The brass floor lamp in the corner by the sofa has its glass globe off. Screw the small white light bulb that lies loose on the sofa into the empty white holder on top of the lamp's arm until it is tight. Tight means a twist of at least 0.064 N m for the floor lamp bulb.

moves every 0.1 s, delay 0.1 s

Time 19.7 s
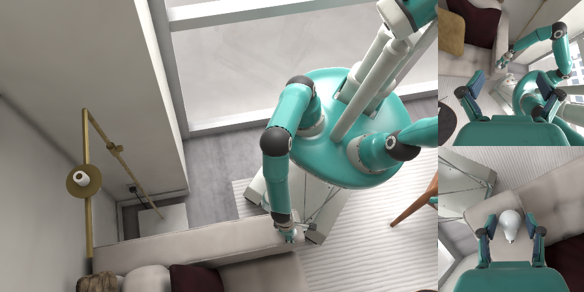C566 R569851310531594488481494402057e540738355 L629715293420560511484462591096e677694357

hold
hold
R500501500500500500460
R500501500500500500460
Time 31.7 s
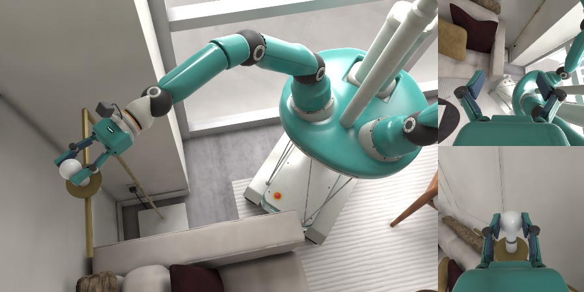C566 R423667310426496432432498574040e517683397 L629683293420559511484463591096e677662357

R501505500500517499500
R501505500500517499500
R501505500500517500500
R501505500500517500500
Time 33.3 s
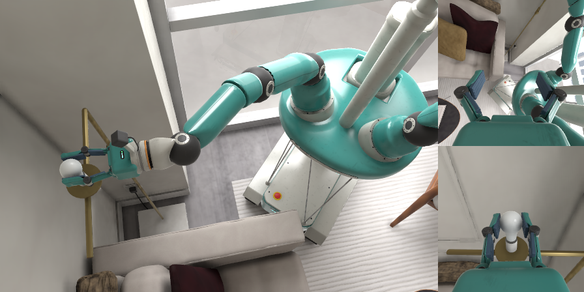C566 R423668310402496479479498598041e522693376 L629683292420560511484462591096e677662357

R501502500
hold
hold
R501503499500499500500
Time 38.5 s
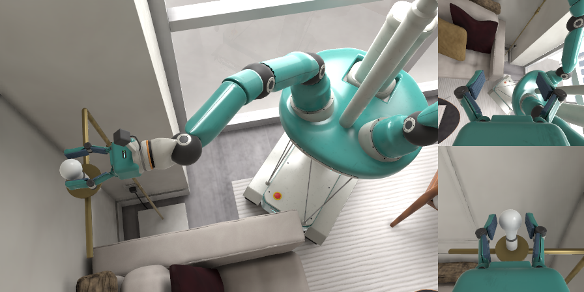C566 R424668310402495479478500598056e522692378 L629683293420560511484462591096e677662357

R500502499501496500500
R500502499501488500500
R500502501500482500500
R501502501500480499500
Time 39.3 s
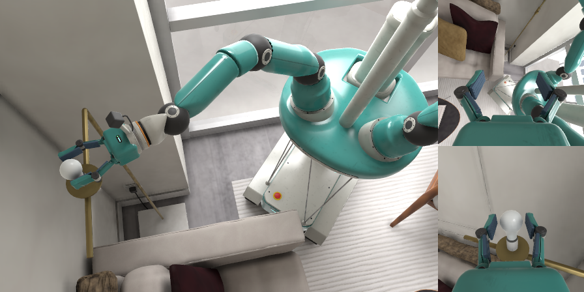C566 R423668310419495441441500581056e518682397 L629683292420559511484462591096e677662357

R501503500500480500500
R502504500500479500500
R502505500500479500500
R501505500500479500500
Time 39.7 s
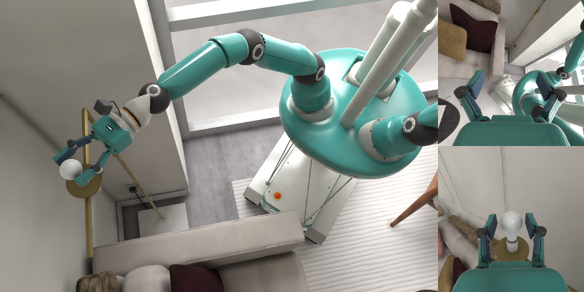C566 R423667310440495420420500560056e513686400 L629683293420559511484462591096e677662357

R501504500500484500500
hold
R502503499500498500500
R502502499
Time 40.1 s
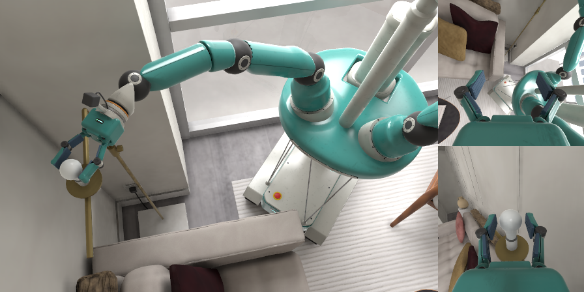C566 R423668310455496411411500545056e508692398 L628683292420560511484462591096e677662357

R501503499500500500460
R501503499500500500460
R501503499500500500460
R502502499500500500460
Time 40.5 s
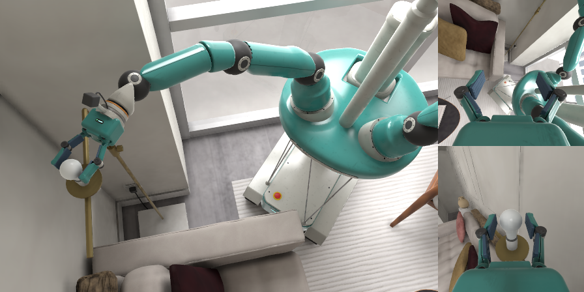C566 R423668310455496411411500545051e508693398 L628683293420560511484463591096e677662357

R502502499500500500460
R501502499500500500490
R501502499500500500490
R501502499500500500490
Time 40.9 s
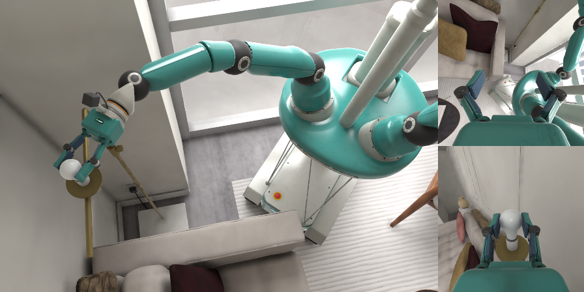C566 R423668310455496411411500545040e508693398 L629683293420560511484463591096e677662357

R501502499500504500500
R501502499500512501500
R502502499500519501500
R501502499500521500500
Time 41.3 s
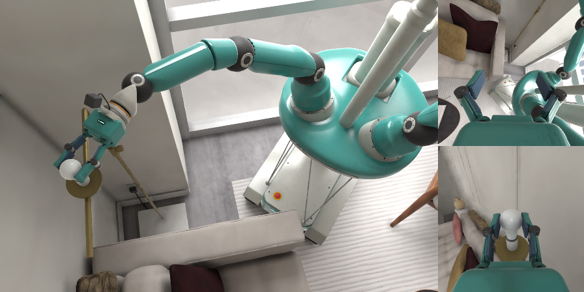C566 R423668310445495416416500555040e513686400 L629683293420560511484463591096e677662357

R501503499500520500500
R502503499500520501500
R502502499500520501500
R501502499500520501500
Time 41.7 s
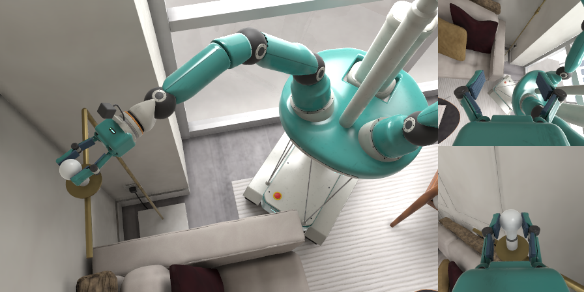C566 R423668310423496437437500577040e519682396 L629683293420560511484463591096e677662357

R501502499500520501500
R501502499500520501500
R501502499500520500500
R501502499500520500500
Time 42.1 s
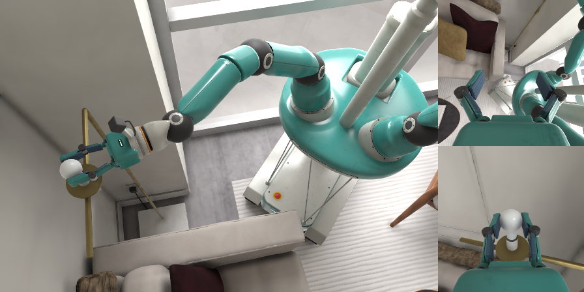C566 R423668310408496462462500593040e521686386 L629683292420560511484463591096e677662357

R501502499500515500500
R501502500500507501500
hold
hold
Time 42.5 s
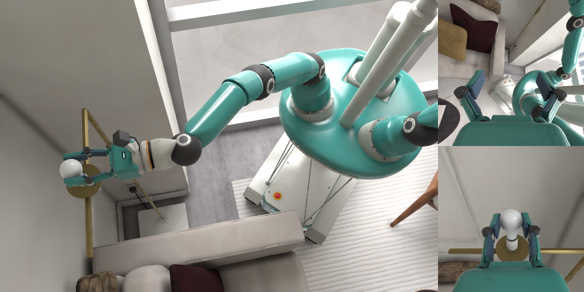C566 R423668310402495479479500598040e522692377 L628683292420560511484462591096e677662357

hold
R501502500500500500516
hold
hold
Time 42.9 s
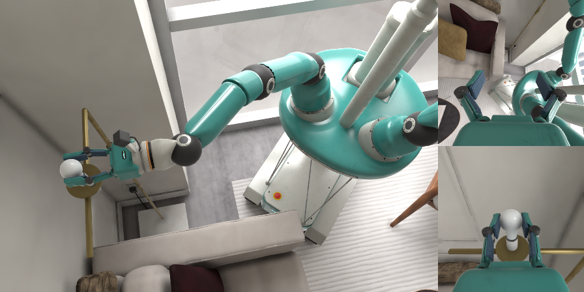C566 R423668310402495479479500598040e522692377 L629683292420560511484462591096e677662357

hold
hold
hold
R500503499501496500500
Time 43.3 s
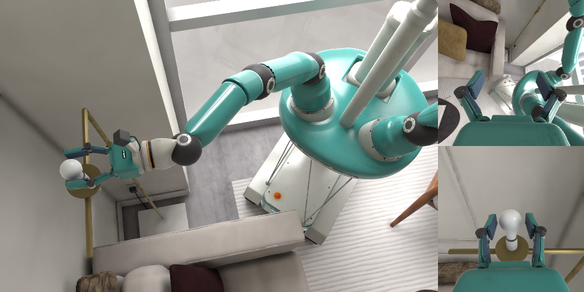C566 R424668310402495479479500598056e522692377 L629683292420560511484462591096e677662357

R500502499500488500500
R500502501500482500500
R501502502500480500500
R501503500500479500500
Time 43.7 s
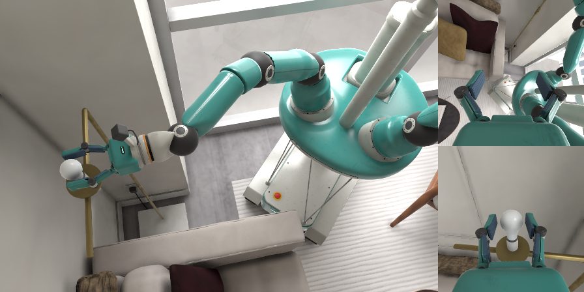C566 R423668310408495461461500592056e521684389 L629683293420559511484462591096e677662357

R501503498500479500500
R501503498500479500500
R501504500501480499500
R501504501501480499500
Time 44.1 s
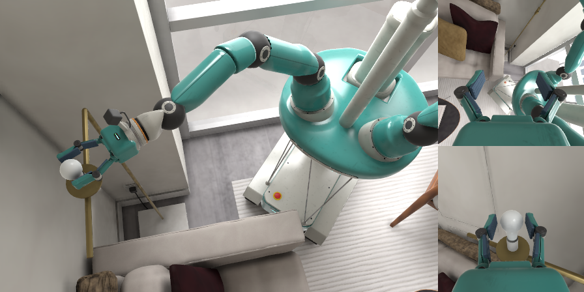C566 R423668310424495436436500577056e517683398 L629683292420559511484462591096e677662357

R501503501500479500500
R501504500499479500500
R501505499499479500500
R501505499500484500500
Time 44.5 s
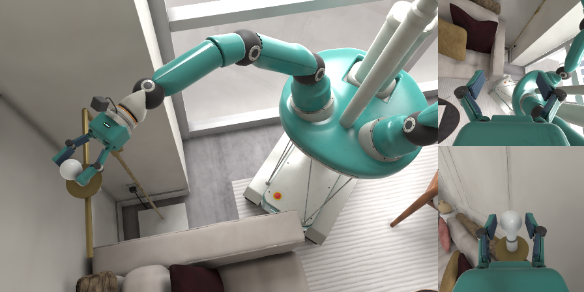C566 R423668310446495416416501554056e511689399 L629683293420559511484462591096e677662357

hold
hold
hold
R502502500500500500460
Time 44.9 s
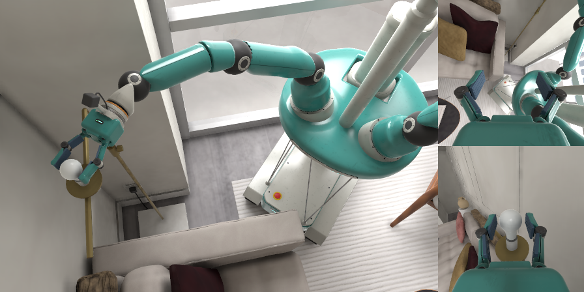C566 R423668310455496411411500545056e508693398 L629683292420560511484462591096e677662357

R501503499500500500460
R501503499500500500460
R502503499500500500460
R501502499500500500490
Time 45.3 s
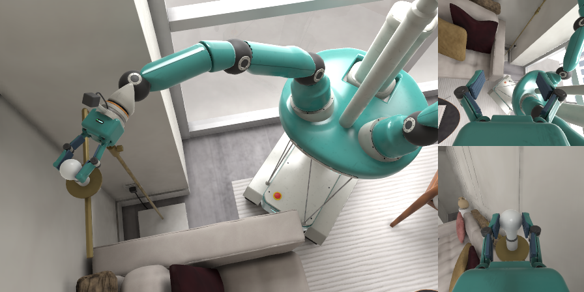C566 R423668310455495411411500545041e508692398 L629683293420560511484462591096e677662357

R501502499500500500490
R501502499500504500490
R501502499500512500500
R501502499500518500500
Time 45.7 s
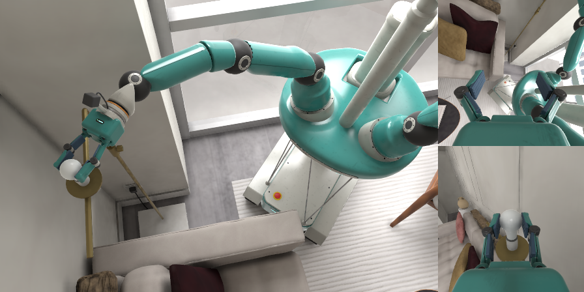C566 R423668310451495413413500549040e511689399 L629683293420560511484463591096e677662357

R501502499500520501500
R501503499501520500500
R501502499500521500500
R502502499500520501500
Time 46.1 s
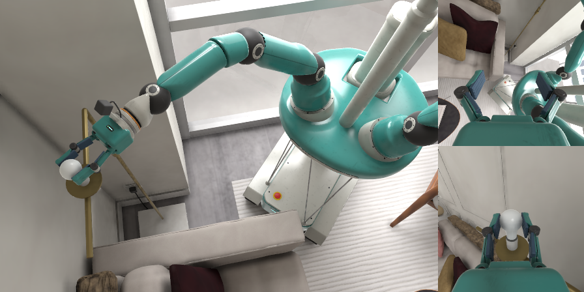C566 R423668310428496431431500572040e518683398 L629683293420560511484463591096e677662357

R502502499500520501500
R501502499500520501500
R501502499500520501500
R501502499500520501500
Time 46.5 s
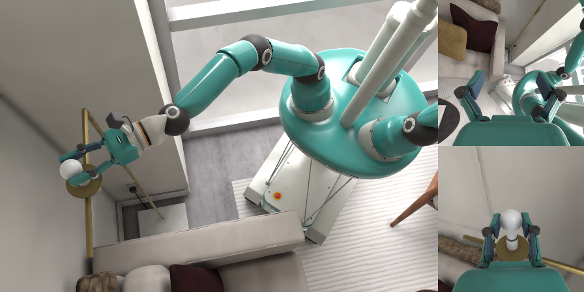C566 R423668310411496455455500589040e521684389 L629683292420560511484463591096e677662357

R500502499500520501500
R501502499500515500500
R501502499500507500500
hold
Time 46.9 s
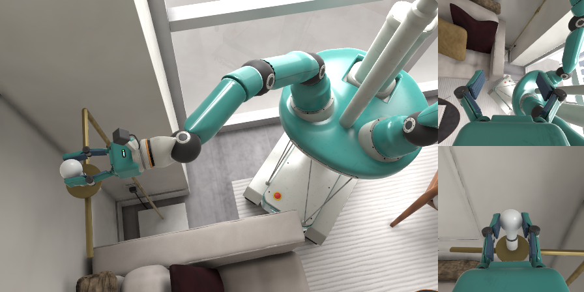C566 R423668310402496479479500598040e522692377 L629683292420560511484462591096e677662357

R501502500
hold
hold
R501502500500500500516
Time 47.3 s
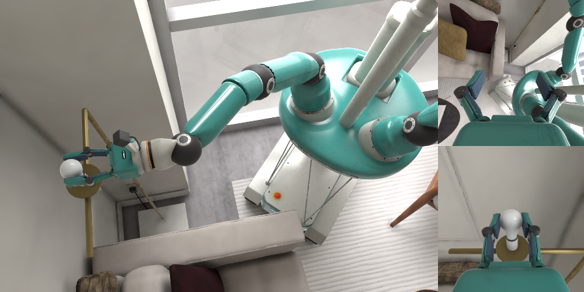C566 R423668310402496479479500598040e522692377 L629683292420560511484462591096e677662357

hold
hold
hold
hold
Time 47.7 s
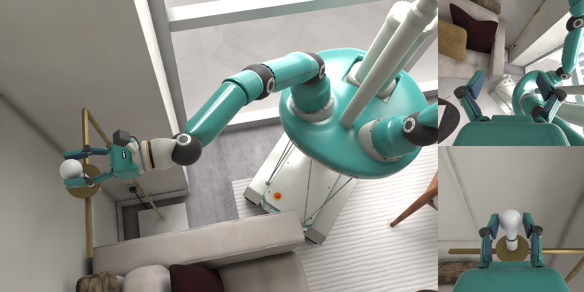C566 R424668310402496479479501598057e522692377 L629683293420560511484462591096e677662357

hold
R500503499501496500500
R500502499501488501500
R500502501500482500500
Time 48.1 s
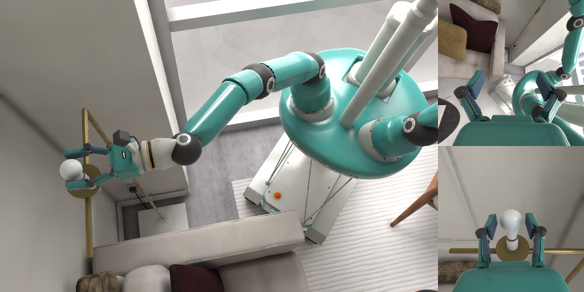C566 R423668310403496474474500597056e521689382 L629683292420560511484462591096e677662357

R501502502500480500500
R501503500500479500500
R501503498500479500500
R501504499500481499500
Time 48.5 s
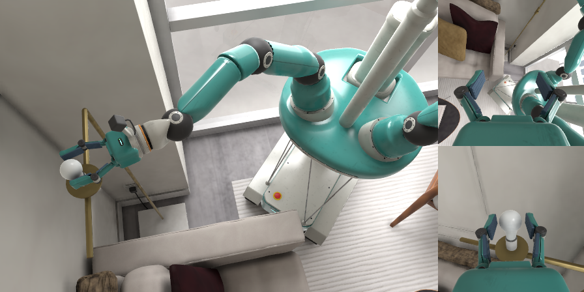C566 R423668310415495448448500585056e519683395 L629683293420559511484462591096e677662357

R501503500500484500500
R501504500500486499500
R501504500500485500500
R501505500500482500500
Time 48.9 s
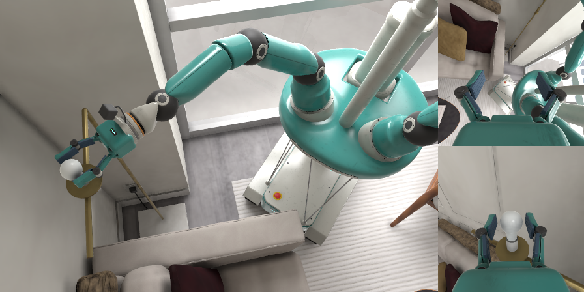C566 R423668310427496431431500573056e517683398 L629683293420559511484462591096e677662357

R501505500500480501500
R501505500500479500500
R502504500500484500500
hold
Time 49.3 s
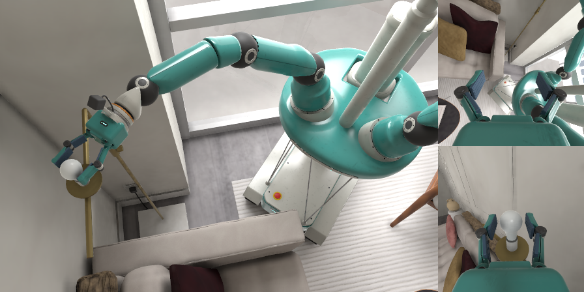C566 R423668311452496413412500548056e509691398 L629683293420559511484462591096e677662357

R502502499500498500500
R502502499
R501503499500500500460
R500503499500500500460
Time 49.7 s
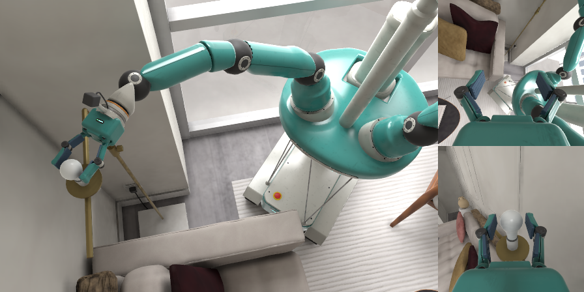C566 R423668310455496411411500545056e508693398 L629683293420559511484462591096e677662357

R501503499500500500460
hold
R502502500500500500460
R502502499500500500490
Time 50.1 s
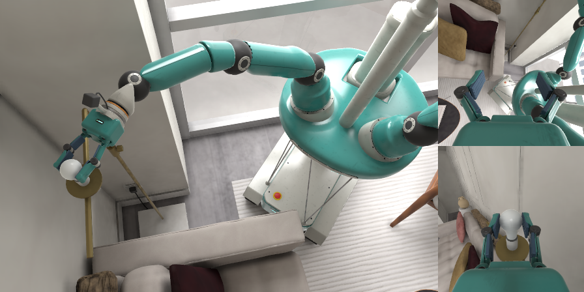C566 R423668310455496411411500545041e508693398 L629683292420560511484462591096e677662357

R502502499500500501490
R502502499500500501490
R501501499500504500500
R501501499500512500500
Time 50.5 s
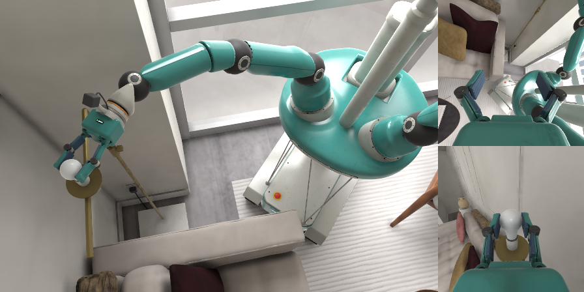C566 R423668310455495411411500545040e508692398 L628683293420560511484462591096e677662357

R502501499500518501500
R502501499500520501500
R501503499501519500500
R501502499500516500500
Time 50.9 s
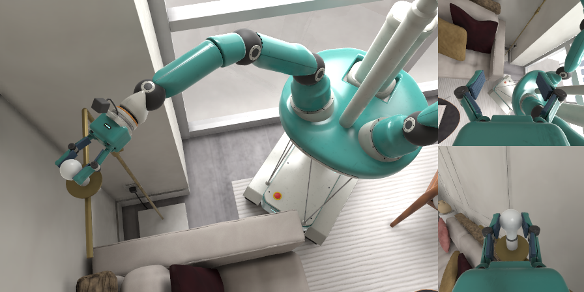C566 R423668310436496423423500564040e515684400 L629683293420560511484463591096e677662357

R502502499500514501500
R502502499499515501500
R501502499499518501500
R501502499500519501500
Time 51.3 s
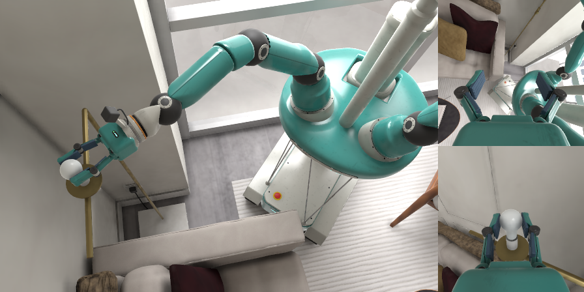C566 R423668310418496443442500582040e519682395 L628683292420560511484462591096e677662357

R501502499500520501500
R501501499500520501500
R501501499500520500500
R501502499500515500500
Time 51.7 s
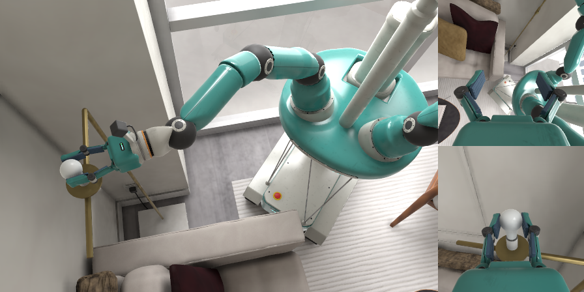C566 R423668310405496469469500595040e521689382 L629683292420560511484463591096e677662357

hold
R501502500
R501502500500500501500
hold
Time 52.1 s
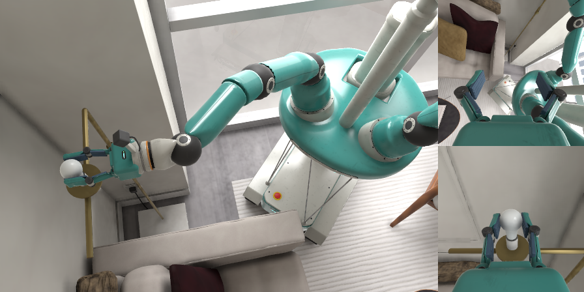C566 R423668310403496478478501598040e522692378 L628683293420560511484463591096e677662357

hold
R501502500501500500516
hold
hold
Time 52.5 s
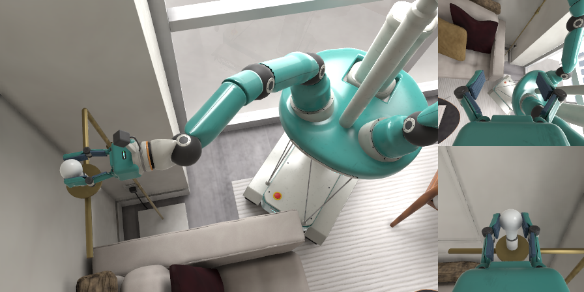C566 R423668310402496479479500598042e522692377 L629683292420560511484462591096e677662357

hold
R501503499500500500500
hold
R501502499500496500500
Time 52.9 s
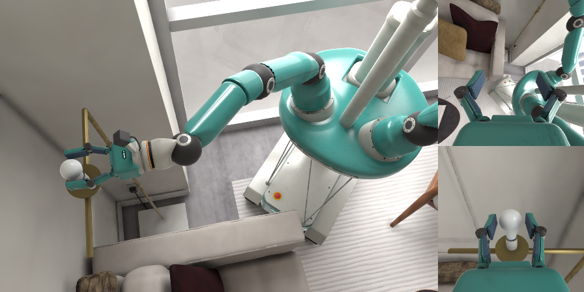C566 R424668310402496479479500598056e522692378 L629683292420560511484462591096e677662357

R500502499500488500500
R500501501500482500500
R500502502500480500500
R501503501500479500500
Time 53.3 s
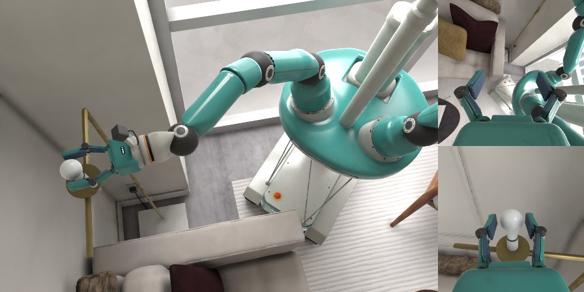C566 R423668310408495461461500592056e521684389 L629683293420559511484462591096e677662357

R501503499500479500500
R500503498500479500500
R500504499501480499500
R501505500500480499500
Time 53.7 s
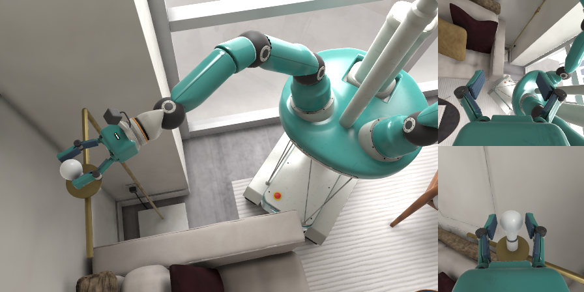C566 R423668310421495439438500579056e518682397 L629683292420559511484462591096e677662357

R502503501500479500500
R502504500500479501500
R501505500500480500500
R501505499500484500500
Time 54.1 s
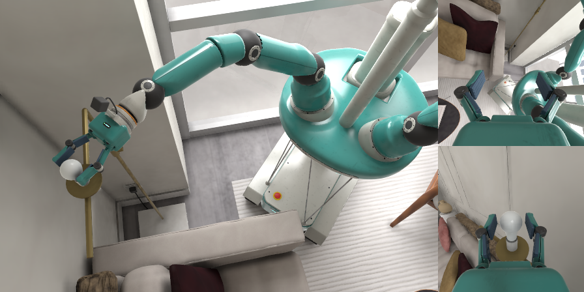C566 R423668310446495416416500554056e511689399 L629683293420559511484462591096e677662357

hold
R502503499
hold
R501502500500500500460
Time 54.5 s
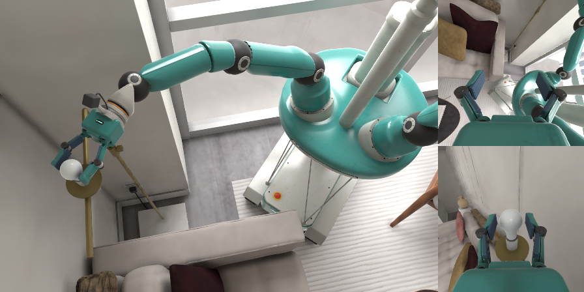C566 R423668310455496411411500545056e508692398 L629683292420559511484462591096e677662357

R501503499500500500460
R501503499500500500460
R502502499500500500460
R501502499500500500460
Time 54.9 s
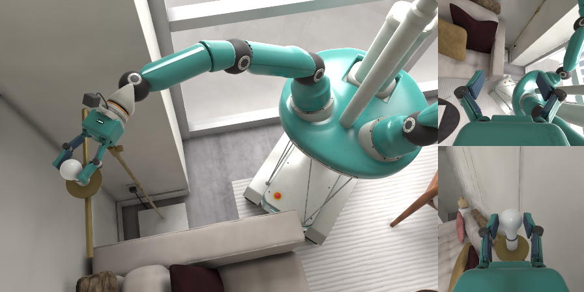C566 R423668310455496411411500545041e508692398 L629683292420560511484462591096e677662357

R501502499500500500490
R501502499500504500490
R501502499500512500490
R501502499500518500500
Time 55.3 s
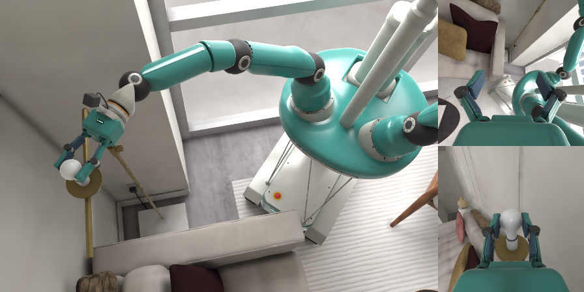C566 R423668310453496412412500547040e509691398 L629683293420560511484463591096e677662357

R501502499500520500500
R501503499500520500500
R502502499500521500500
R502502499500521501500
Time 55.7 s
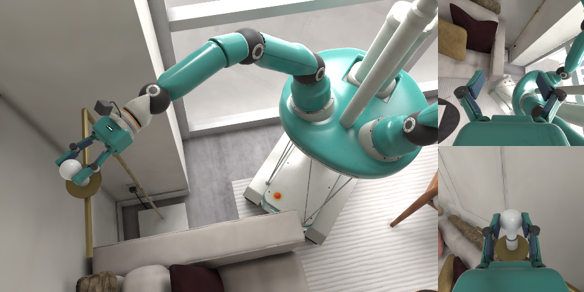C566 R423668310428496431431500572040e518683398 L629683293420560511484463591096e677662357

R502502499500520501500
R501502499500519501500
R501502499500519501500
R501502499500520501500
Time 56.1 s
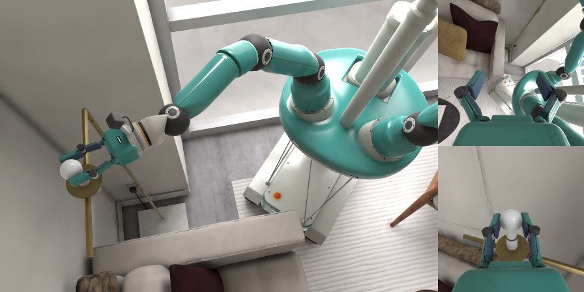C566 R423668310411496455455500589040e521684389 L628683292420560511484462591096e677662357

R500502499500520501500
R501502499500515500500
R501502500500508500500
hold
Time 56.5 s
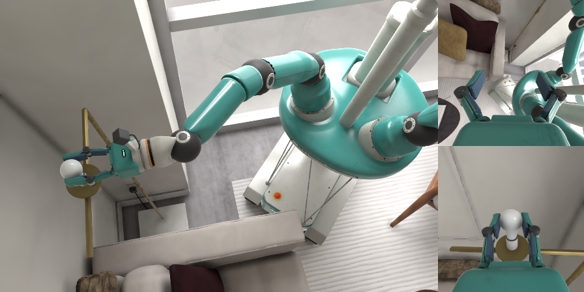C566 R423668310403496477477500597040e522691379 L629683292420560511484462591096e677662357

hold
R501502500500499500516
hold
hold
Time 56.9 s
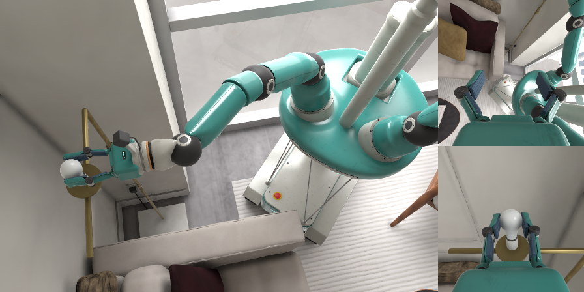C566 R423668310402496479479500598042e522692378 L629683292420560511484462591096e677662357

hold
hold
hold
R501503499500499500500
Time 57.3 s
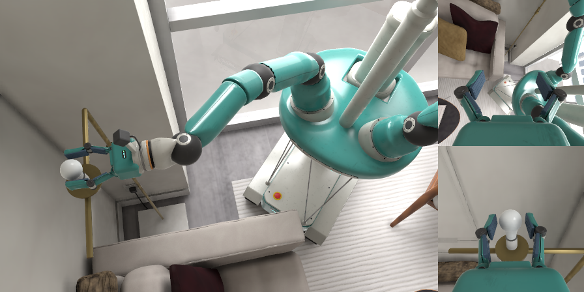C566 R424668310402496478478500598056e522692378 L629683292420560511484462591096e677662357

R500502499500492501500
R500502500500485501500
R500502502500481500500
R501502501500479499500
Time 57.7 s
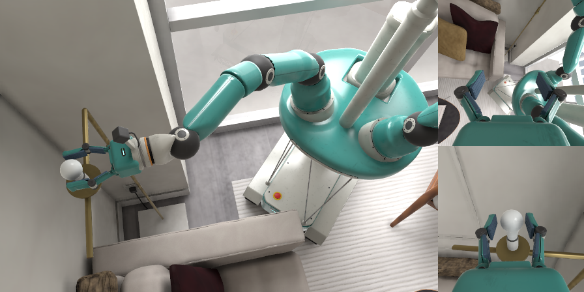C566 R423668310407495465465500594056e521685388 L629683292420560511484462591096e677662357

R501502499501479499500
R501503499501479500500
R500504499500480500500
R500504500500480500500
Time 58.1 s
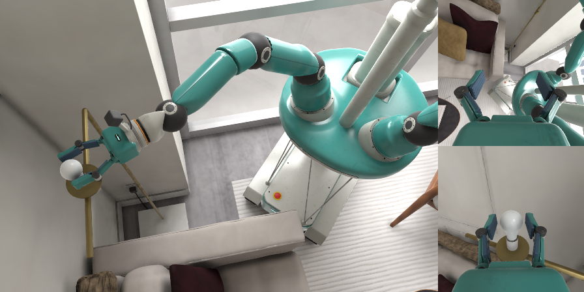C566 R423668310419496441441500581056e519682396 L629683292420559511484462591096e677662357

R501504500500480500500
R502505500500479500500
R502505500500479500500
R501505500500481500500
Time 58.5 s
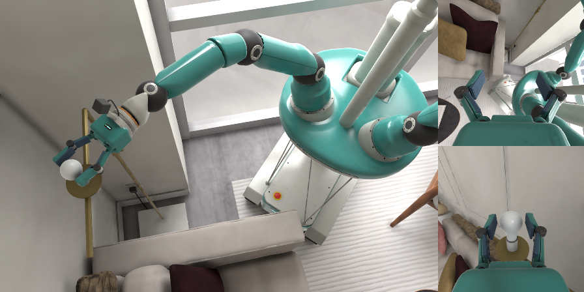C566 R423668310443496418418500557056e512688399 L629683293420559511484462591096e677662357

R501504500500488500500
hold
hold
R502502499500500500460
